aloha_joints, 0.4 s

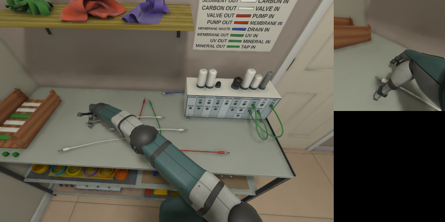R joints -49 79 35 17 42, 586 666 849, -10 50 -86, 95 29 6, 69, tips 16 -12 123, 16 101 125, 6 44 74. Torso joints 609. Base. Head 2 48. Camera 19 176 1559, 67 2 -74, 4 -100 0
[-0.862, 1.378, 0.603, 0.297, 0.734, 0.72, 0.016, -0.012, 0.123, 0.016, 0.101, 0.125, 0.006, 0.044, 0.074, 0.609, 0.000, 0.000, 0.000, 0.036, 0.839]

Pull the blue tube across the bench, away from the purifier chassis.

[-0.818, 1.285, 0.778, 0.207, 0.681, 0.52, 0.015, 0.003, 0.124, 0.015, 0.090, 0.125, 0.007, 0.044, 0.074, 0.609, 0.000, 0.000, 0.000, 0.035, 0.839]
